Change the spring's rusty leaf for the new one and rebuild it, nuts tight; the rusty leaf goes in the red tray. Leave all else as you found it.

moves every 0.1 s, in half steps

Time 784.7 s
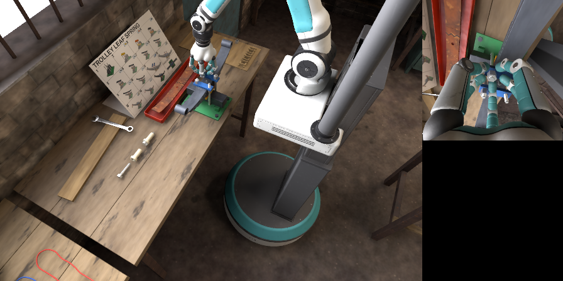C557 R487723488500600500550500413030t500477647i522493646m513519646r487519646l479493646e542581457

R502498499500482500500
hold
hold
Rt500502499i499500500m500499500
R503498501500502500500t500505499i496501500m498497500r502497500l503501500
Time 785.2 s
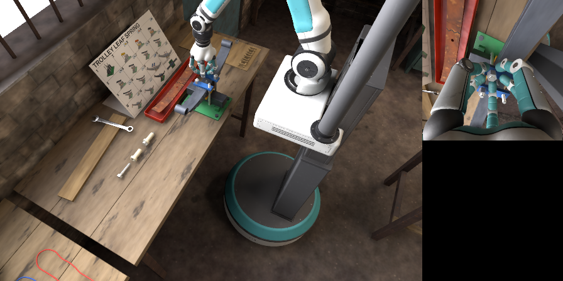C557 R487723488500600500553500415029t500478646i521493647m513519646r487519646l479493646e542581457

R503498501500504500500t500505500m498496500
Rt500504500i495502500m497496500r502496500l504502500
R503500501500504500500t500504500i495502500m497496500r503496500l504502500
Rt500504500m497496500r503496500l504502500
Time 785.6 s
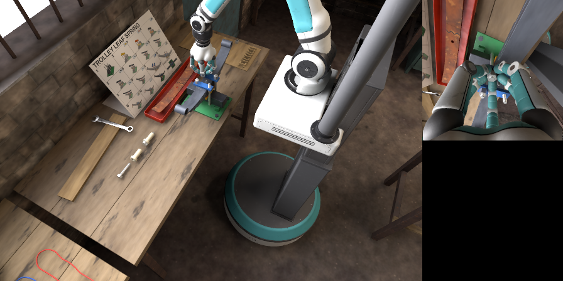C557 R487723488500600500550500413019t500483646i516495647m510514647r489515647l483495646e542581457

R503498501501504502500t500499500i499500500m500499500r501500500l501500500
R504498499501510502500t500502498i495502497m497496497r503496497l504501497
R504498501500546500500t500506496i491503494m494492494r505492494l509503494
R503498501500584500500i490503494r506491494
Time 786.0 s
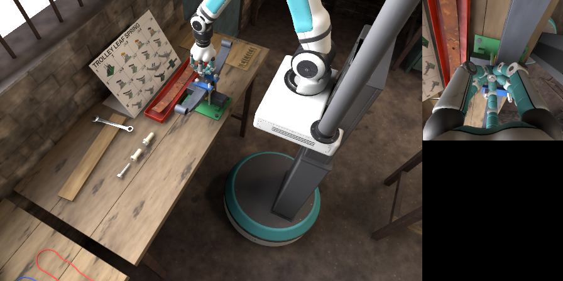C557 R487724488500600500527500404015t500485645i513496645m509512645r491513645l484496645e542581457

R503498501500600500500t500507497m494492495l511503495
R503496501500602500500t500507496i490503494m493491494r506490494l512502494
R503498501498602501500t500508496i488504493m492490493r507489493l513502493
R503498501500602500500
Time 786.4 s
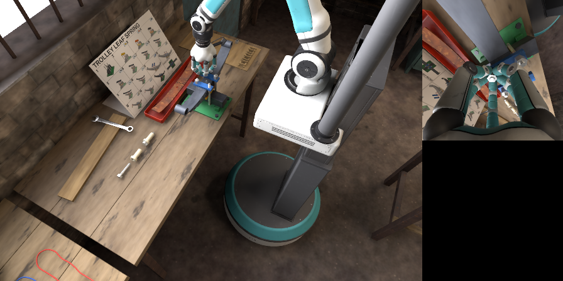C557 R487724488500600500452500412014t500485645i513496645m509512645r491513645l485496645e542581457

R503496503500604500500
R503496503500604500500
R503498503500604500500
R503498503500602500500
